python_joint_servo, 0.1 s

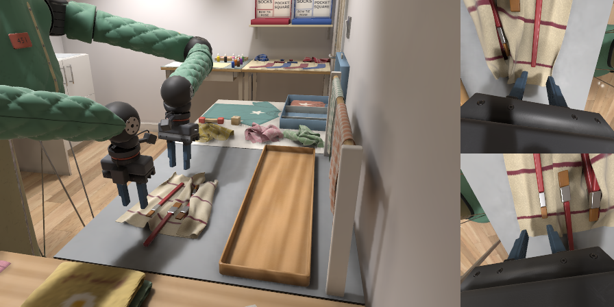R joints 86 69 -112 129 -106 65 -17, 551 -314 53, 2 11 -99, 98 -18 0, 38. L joints 74 23 -94 111 -108 80 -22, 611 -106 63, 0 -10 -99, -93 36 -3, 39. Torso joints 715. Base. Camera 875 -1063 494, -11 92 -38, 99 12 -1
right.servo_j([1.509, 1.204, -1.957, 2.249, -1.850, 1.140, -0.300])
right.gripper.move(0.038)
left.servo_j([1.289, 0.393, -1.635, 1.935, -1.878, 1.402, -0.375])
left.gripper.move(0.039)
torso.move(0.715)
base.move(0.000, 0.000, 0.000)

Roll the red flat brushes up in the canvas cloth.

right.servo_j([1.509, 1.185, -1.975, 2.298, -1.917, 1.226, -0.205])
left.servo_j([1.307, 0.368, -1.664, 1.947, -1.882, 1.467, -0.333])
